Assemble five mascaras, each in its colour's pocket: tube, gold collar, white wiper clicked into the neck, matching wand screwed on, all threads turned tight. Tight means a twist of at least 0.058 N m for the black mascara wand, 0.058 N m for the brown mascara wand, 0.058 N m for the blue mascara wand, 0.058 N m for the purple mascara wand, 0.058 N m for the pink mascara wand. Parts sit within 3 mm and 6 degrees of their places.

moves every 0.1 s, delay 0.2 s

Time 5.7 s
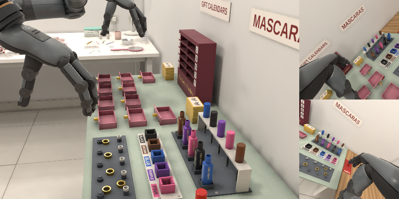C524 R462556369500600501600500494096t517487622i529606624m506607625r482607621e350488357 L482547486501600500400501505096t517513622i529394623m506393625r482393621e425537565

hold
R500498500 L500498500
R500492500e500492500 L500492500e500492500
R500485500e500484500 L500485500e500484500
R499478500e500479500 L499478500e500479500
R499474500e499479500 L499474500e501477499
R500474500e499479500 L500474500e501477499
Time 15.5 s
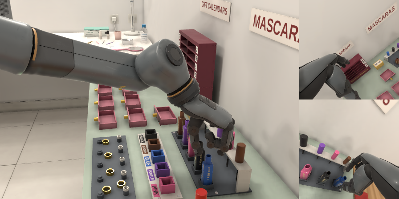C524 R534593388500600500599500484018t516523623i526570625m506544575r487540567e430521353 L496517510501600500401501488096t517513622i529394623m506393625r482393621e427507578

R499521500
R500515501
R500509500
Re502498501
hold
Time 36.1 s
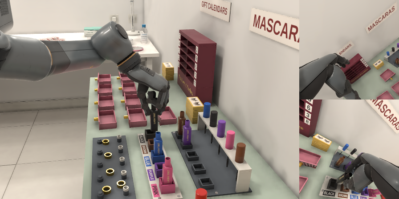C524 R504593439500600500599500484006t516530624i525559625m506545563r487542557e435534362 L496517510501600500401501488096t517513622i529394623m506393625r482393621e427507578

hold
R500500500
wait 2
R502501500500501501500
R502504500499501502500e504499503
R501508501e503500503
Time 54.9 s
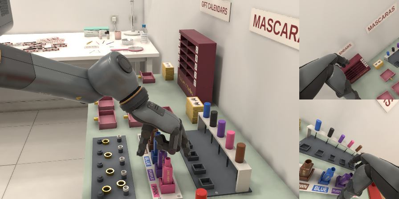C524 R510602398501600501598499482067t517491623i529604624m506544573r487540566e419521347 L496517510501600500401501488096t517513622i529394623m506393625r482393621e427507578

hold
hold
hold
hold
hold
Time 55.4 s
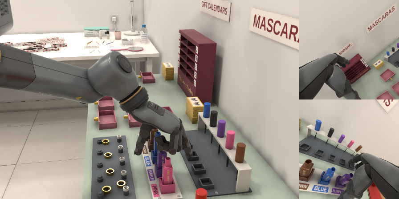C524 R510602398501600501598499482071t517487622i529605624m506544574r487540566e419521347 L496517510501600500401501488096t517513622i529394623m506393625r482393621e427507578

hold
hold
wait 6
R498493501500499500500t500509502i499494501
R496487502500498500500t500515502i499489501
R491485505500498500500t500517498i499486499
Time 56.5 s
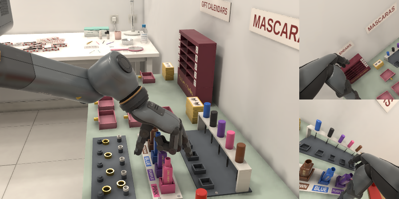C524 R510601399501600501598499482069t517489622i529603624m506544574r487540566e418520347 L496517510501600500401501488096t517513622i529394623m506393625r482393621e427507578

R485486508500498500500t500513494i499488496
R481489510t500511487i499488489
R479493511499498501500t500511487i499488486
R478496511t500511491i499490489
R478499511500498500500t500511495i499490494e494492497
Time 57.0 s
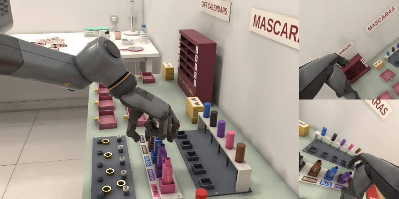C524 R502594403501600500599499486033t517512612i527580615m506544574r487540567e415515345 L496517510501600500401501488096t517513622i529394623m506393625r482393621e427507578

R478502511500498500500t500503500i500501500
R479504511500498501500t501503499i500496499m500500499r500500499
R479506511500498501500t500502500i499495500m500500501r500500501
R479507511500498500500
R480510511500498500500t500502500r500500501
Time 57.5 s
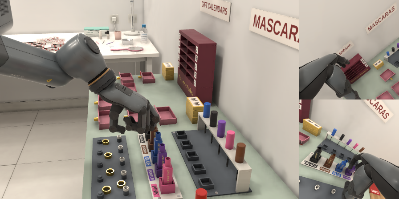C524 R490595409500600500599500489020t518522608i526571609m506544574r487540566e412513344 L496517510501600500401501488096t517513622i529394623m506393625r482393621e427507578

R480512510500498501500t500500499i500498499m500500499r500500499
R482514509500498501500t501503499i500496498m500500497r500500497
R484516508500498500500t500498500i500500499m500499500r500500499
R486519507500498500500t500501500i500502500m500500501r500500501
R488521506500498500500
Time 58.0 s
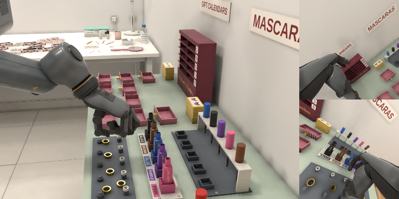C524 R480602414500600500600500493014t518524607i526566608m506544573r487540565e410519344 L496517510501600500401501488096t517513622i529394623m506393625r482393621e427507578

R491521505500498500500i500501501
R494520503500498501500e501510502
R497516501500498501500
R499512501500498500500
R499507500
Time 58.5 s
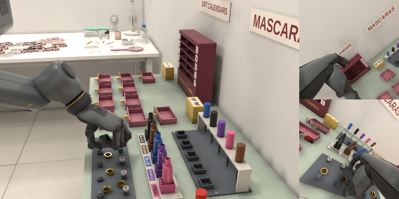C524 R476612417500600499600500497015t518525607i526568609m506544575r487540567e410526345 L496517510501600500401501488096t517513622i529394623m506393625r482393621e427507578

hold
hold
hold
R500505500
R500509500
R500510500
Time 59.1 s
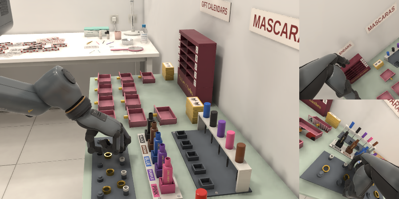C524 R476614417500600499600500498015t518525607i526568609m506544575r487540567e410527346 L496517510501600500401501488096t517513622i529394623m506393625r482393621e427507578

R500507500
R500504501
hold
R499502500
Rt500499501i500501501
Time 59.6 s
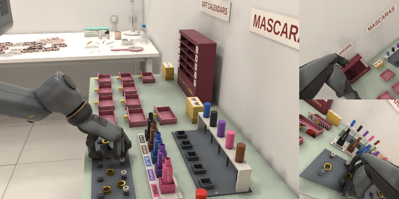C524 R476618417500600500600500498015t517525607i526568608m506544575r487540567e410529346 L496517510501600500401501488096t517513622i529394623m506393625r482393621e427507578

hold
R499502499
R499502498
hold
Ri500501501
Rt499498501
hold
Rt500502501i500498501
Rt500504500i500495500
hold
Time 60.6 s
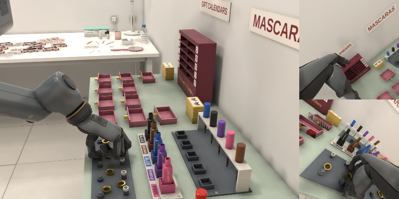C524 R476617417500600500600500498015t517524608i526568609m506544575r487540567e409529346 L496517510501600500401501488096t517513622i529394623m506393625r482393621e427507578

Rt500504500i500495500
Ri500495500
R499502499
hold
Rt500499499i500499499m500500499r500500499
